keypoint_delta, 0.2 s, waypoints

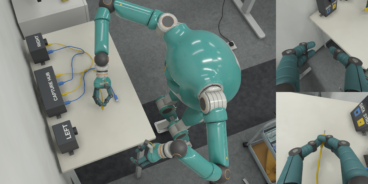R -130 1557 775, 3 72 -69, -92 -25 -30, 0, tips 0 -9 143, 12 -3 142, -12 12 147. L 40 1451 465, -71 70 9, 33 21 92, 34, tips 0 26 146, 12 -24 147, -12 -24 147. Base. Camera 1621, 3 88 48, 100 -3 0

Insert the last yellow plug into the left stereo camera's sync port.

R513494452429499504428497519t500513495i500496498m500481491 L500500500502500506498498498t500499499i500500500m500500500 B499500500
